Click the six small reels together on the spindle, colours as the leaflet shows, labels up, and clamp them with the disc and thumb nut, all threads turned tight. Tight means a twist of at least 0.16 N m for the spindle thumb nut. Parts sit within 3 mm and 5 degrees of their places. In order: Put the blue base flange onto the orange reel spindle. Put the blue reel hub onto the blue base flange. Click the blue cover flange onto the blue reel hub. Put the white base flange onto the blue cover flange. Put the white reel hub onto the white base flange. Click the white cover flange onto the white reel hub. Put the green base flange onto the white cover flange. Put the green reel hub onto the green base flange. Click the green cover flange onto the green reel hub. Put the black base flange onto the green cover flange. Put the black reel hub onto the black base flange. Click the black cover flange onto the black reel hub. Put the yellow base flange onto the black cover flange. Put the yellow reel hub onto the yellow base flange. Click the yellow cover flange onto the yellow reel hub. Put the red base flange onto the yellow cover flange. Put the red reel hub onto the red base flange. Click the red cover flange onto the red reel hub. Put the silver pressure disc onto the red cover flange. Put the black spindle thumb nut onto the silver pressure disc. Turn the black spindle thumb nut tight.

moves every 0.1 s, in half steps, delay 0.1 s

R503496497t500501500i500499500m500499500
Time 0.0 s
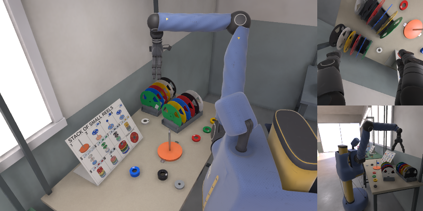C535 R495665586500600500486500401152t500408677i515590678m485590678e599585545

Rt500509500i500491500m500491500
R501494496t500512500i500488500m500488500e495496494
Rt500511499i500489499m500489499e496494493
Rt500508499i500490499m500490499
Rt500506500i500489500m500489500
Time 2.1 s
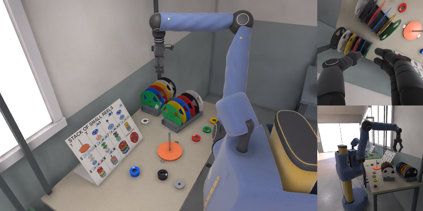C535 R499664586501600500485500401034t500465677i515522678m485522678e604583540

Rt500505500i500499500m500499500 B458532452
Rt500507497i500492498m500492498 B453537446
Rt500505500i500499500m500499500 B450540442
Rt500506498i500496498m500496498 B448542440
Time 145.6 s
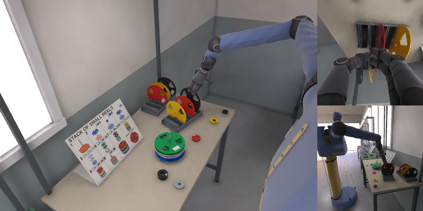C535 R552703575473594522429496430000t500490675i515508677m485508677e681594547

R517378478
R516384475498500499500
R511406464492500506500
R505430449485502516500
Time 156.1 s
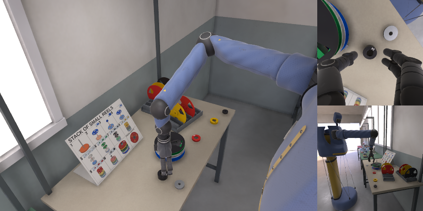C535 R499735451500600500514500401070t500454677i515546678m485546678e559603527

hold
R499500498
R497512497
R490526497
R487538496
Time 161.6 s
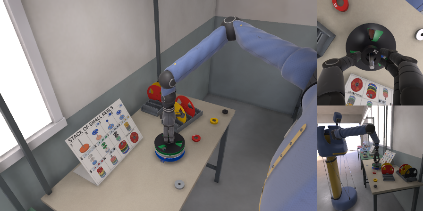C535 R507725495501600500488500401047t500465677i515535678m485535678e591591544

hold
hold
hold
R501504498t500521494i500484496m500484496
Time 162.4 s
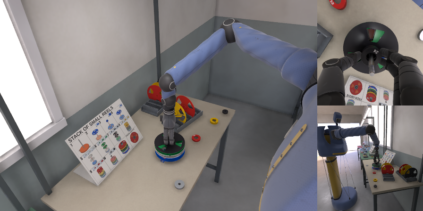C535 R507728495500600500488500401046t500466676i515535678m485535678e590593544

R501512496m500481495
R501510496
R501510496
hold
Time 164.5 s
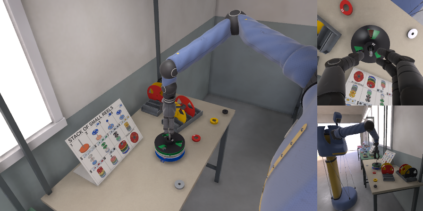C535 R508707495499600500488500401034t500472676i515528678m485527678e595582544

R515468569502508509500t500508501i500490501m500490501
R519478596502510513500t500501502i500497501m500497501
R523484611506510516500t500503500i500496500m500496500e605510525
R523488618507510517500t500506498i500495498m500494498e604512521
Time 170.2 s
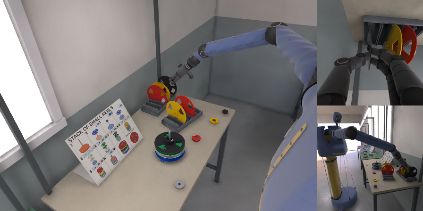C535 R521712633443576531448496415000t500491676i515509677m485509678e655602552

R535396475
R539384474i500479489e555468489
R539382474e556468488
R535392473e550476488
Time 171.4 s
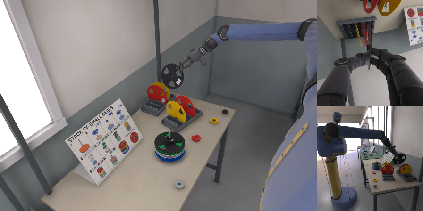C535 R532674597427568510452460422000t500491676i515509677m485509678e691598543

R490514372457496531500
R493520371458496529500
R497526370458496527500
R497528370458496527500
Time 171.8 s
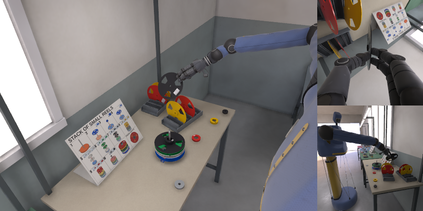C535 R529677570415552490464431438000t500491676i515509677m485509678e701602539

R497530372461496526500
R497534372461496526500
R497536372462496524500
R499540370462496524500e470518516
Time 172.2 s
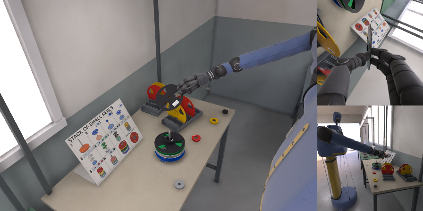C535 R528683547409535479477413456000t500491676i515509677m485509678e704605538

R497540372463498525500e451520523
R498540374463498525500
R497546376464498523500
R498552387466498521500
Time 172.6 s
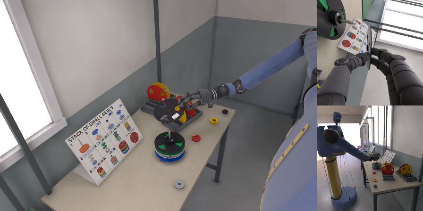C535 R527691517405511470494401484000t500491676i515509677m485509678e696609541

R498554408473498519500
R501554434481498513500e420558518
R501548463491500508500e443550508
R501540484496500505500e473544500
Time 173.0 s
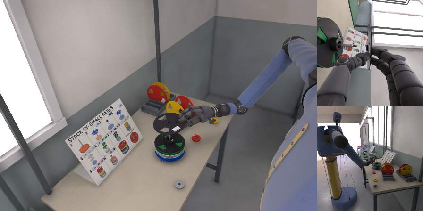C535 R527702501405496469504400501000t500491676i515509677m485509678e679620546

R502522494e495530496
Re498510499
R501498498
hold
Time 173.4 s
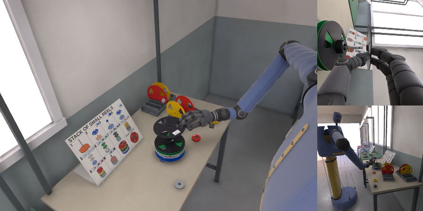C535 R527707500405494469506400502000t500491676i515509677m485509678e676626546

Rt500527485m500477488
hold
R501496496
hold
R501498496
R501508498
R500518500
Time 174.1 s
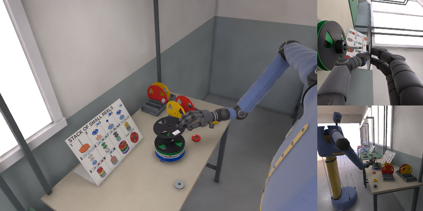C535 R527707500405494469506400502000t500491676i515509677m485509678e676626546

R500520500
R500518500
R499516496
R499516496
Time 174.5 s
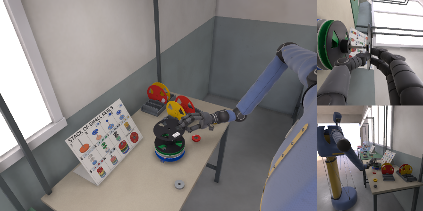C535 R527712501405494469506400502000t500491676i515509677m485509678e674628546

hold
hold
hold
hold
hold
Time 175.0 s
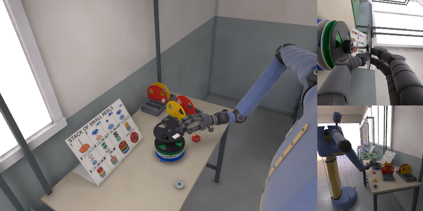C535 R527714501405494469506400502000t500491676i515509677m485509678e672630546

hold
hold
R501498498
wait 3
R501500496t500514494i500489495m500488495
R501502496t500499500i500499500m500499500
Rt500499500i500501500m500501500
Rt500498500i500502500m500503500
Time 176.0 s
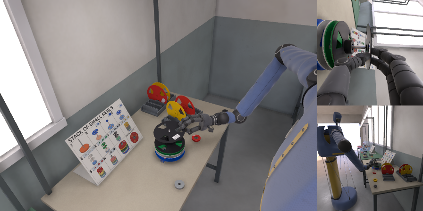C535 R527714501405494469506400502000t500490676i515510678m485510678e672630546

Rt500497499i500503499m500503499
Rt500492499i500508499m500508499
Rt500491500i500508500m500507500
R501498498501500498500t500494501i500505501
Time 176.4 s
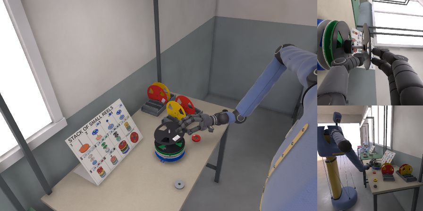C535 R527714501405494469506400502010t500483676i515516677m485516677e672631546

R499502498503500490500t500498501i500502501
R497508497508500481500e532478497
R497512495510500474500e537470496
R498516493510500466500e534460498
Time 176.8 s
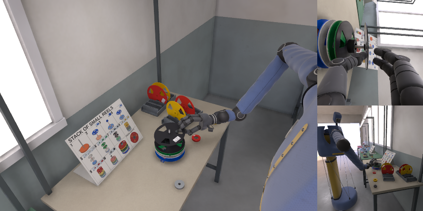C535 R526716501405503469497400499018t500479677i515519678m485519678e675628546

R495522494513500458500
R493528494516500455500
R493530494516498453500
R493526494516498455500
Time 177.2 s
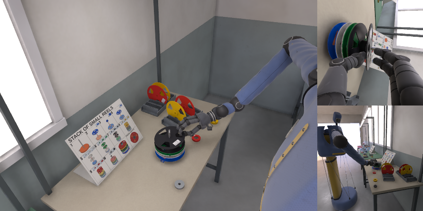C535 R525723500410533471469406490018t500479677i515519678m485519678e680620546

R501518498512500466500
R510510501506500479500
R518504503503500489500
R520500504
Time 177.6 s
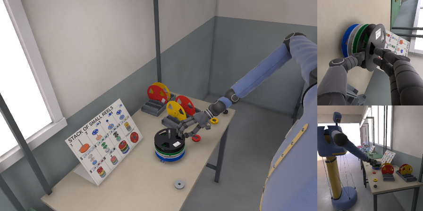C535 R526728500419552473451414484018t500479677i515519678m485519678e680616546

R522500504
R522500504
R520500504
R520500504
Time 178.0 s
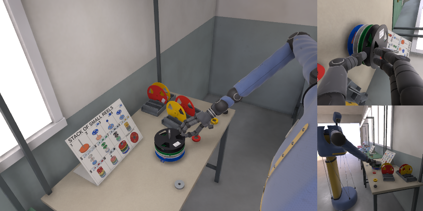C535 R531728501420553474449415484018t500479677i515519678m485519678e683615545

hold
R505498497
hold
hold
R506488500509492498500t500497500i500503500m500503500
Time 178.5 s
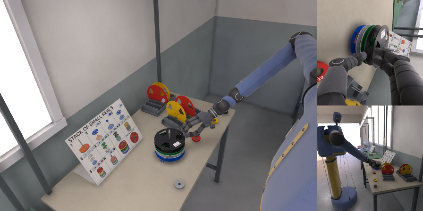C535 R533729502420553474449415484018t500479677i515519678m485519678e686614545

R512478502518484497500
R518466503527476493500
R522462504536470492500
R508460500543464490500
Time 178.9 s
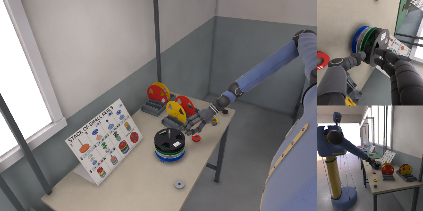C535 R536724503425560472450421465023t500476677i515522678m485522678e689612544

R490466491545460488500e471478512
R468476480545460488500e437480523
R454484472546460487500e410484529
R447488467548460487500e390478532
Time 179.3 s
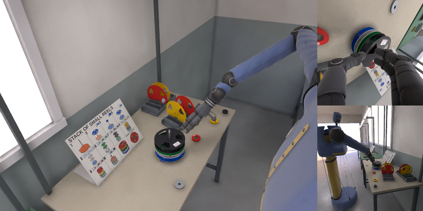C535 R533719501437573474461441430023t500476677i515522678m485522678e684607546

R445490467548460487500e376474530
R445488467547460489500
R447490467543462488500
R445496475534472491500
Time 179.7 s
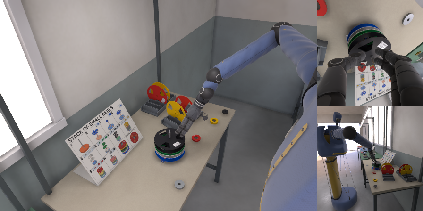C535 R522718495449585484482471406024t500476677i515522678m485522678e660603552

R441502489523482494500
R444510498
R449512502
R466516502e463504499
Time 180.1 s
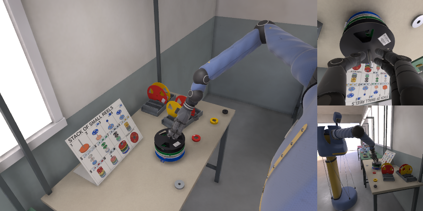C535 R510720494454588490492484402024t500476677i515522678m485522678e638600553

R484518499502500501500
R497516497
R501514496
R501516496
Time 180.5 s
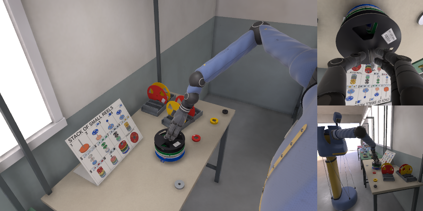C535 R507723495454588490492485401023t500477676i515522678m485522678e632601553

R501520496
R501520496t500498501
hold
hold
R502498494t500497502
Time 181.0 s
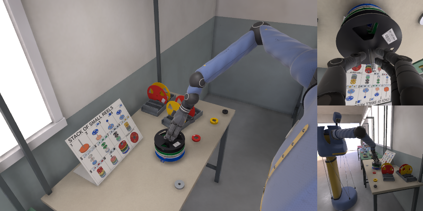C535 R507723495454588491492486401023t500477676i515523678m485522678e632602553

R504476495t500495502i500502501m500502500
R501438496t500494502e518472501
R501406496t500504500i500496500m500496500e521452500
R504406495t500507499i500494500
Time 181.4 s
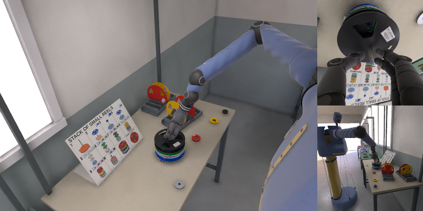C535 R507718495454588490492485401028t500473678i515524678m485523678e633599553

R506422500501502498500t500508499m500495500
R510444522501508496500t500504498i500498499m500498499
R518466543499516496500t500510497i500493498m500493498
R531478570500528494500t500503499i500497499m500498499e546490499
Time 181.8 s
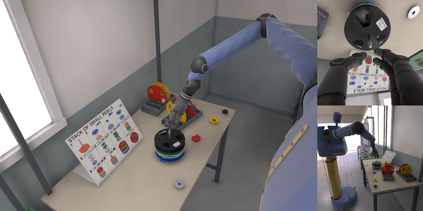C535 R508702497454589492490486402015t500481676i515518678m485519678e638591553

R542482590502536492500t500506498i500494498m500495499e551490498
R549484602505540491500t500496502i500502501m500501501e547492497
R551486609505542489500e547492497
R552488614503542489500e543490496
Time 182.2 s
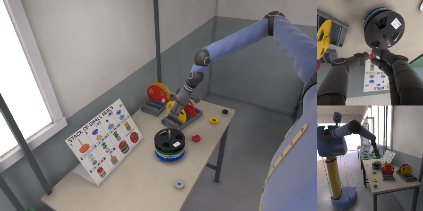C535 R516699515458591503466487407005t500486675i515514677m485514677e648589552

R548488611503542489500
R544488599503538490500
R536488582505532491500
R528492559504524493500
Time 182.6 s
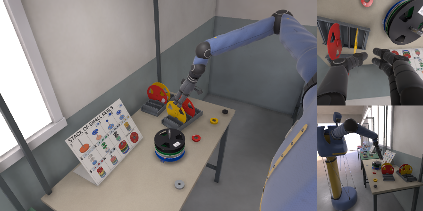C535 R526697539467593515440491420012t500482677i515517678m485516678e656588551

R518494537504518495500
R510496516e498492499
R503496503e500496500
hold
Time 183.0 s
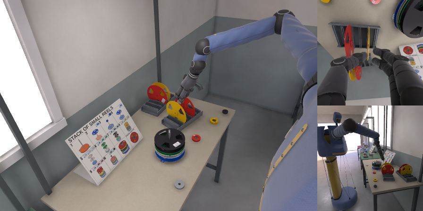C535 R531696548472594520430495429012t500482677i515517678m485516678e657587551

hold
hold
R495514503
R492532506501502498500
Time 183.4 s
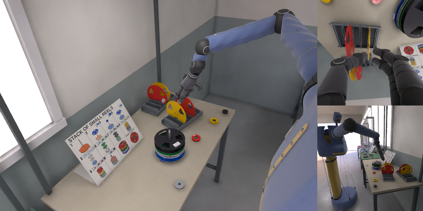C535 R531696548472594521430495429012t500482677i515517678m485516678e657587551

R489548509
R486550511502500499500
R489544509e480512503
R492532506
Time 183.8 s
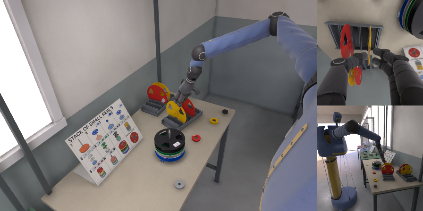C535 R528707551474594521430497429012t500482677i515517678m485516678e652590552

R494526505
R495524503
R498512501
R498502499
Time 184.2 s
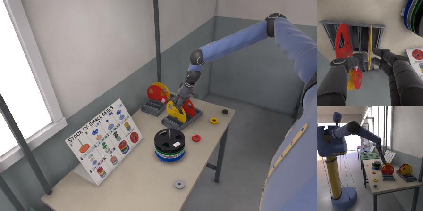C535 R527713553474594521430497429012t500482677i515517678m485516678e649592552

hold
hold
R501498498t500504500i500496500m500497500
R501500498t500505500i500495500m500496500
Rt500505500i500495500
